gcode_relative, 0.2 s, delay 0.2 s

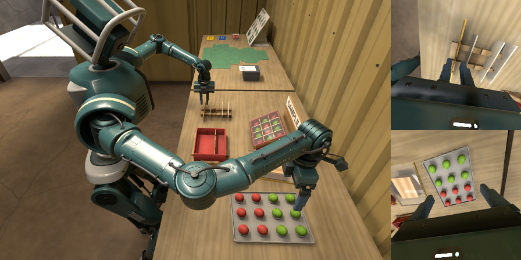R 552 -398 187, -1 0 -100, -26 -97 0, 110. L 423 312 79, 0 0 -100, 97 -25 0, 20. Base. Camera 224 -758 746, 10 78 -62, 99 -16 -4

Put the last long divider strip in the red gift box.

T2 G91 G1 X0.1 Y-0.3 Z-14.2 A0.2 B-0.1 C0.0 S20.1
